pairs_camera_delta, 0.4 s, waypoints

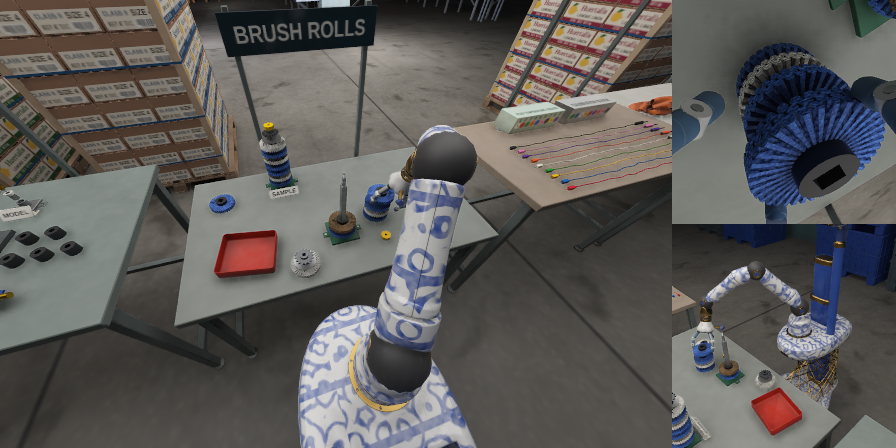R 198 -100 878, -28 40 87, -68 -73 12, 102, tips 0 -54 149, 57 24 147, -57 24 147. Base. Head -17 50. Camera 723, 0 -64 -77

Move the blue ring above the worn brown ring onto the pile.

position x=+0 y=+10 z=+12 rotation rx=+0.2 ry=+0.1 rz=+0.0 grip=-15 thumb thumb_x=+0 thumb_y=+0 thumb_z=+0 index index_x=-20 index_y=-4 index_z=+0 middle middle_x=+21 middle_y=-4 middle_z=+0 | base forward=+0 left=+0 turn_left=+0.0 | head pan=+0.1 tilt=+0.0
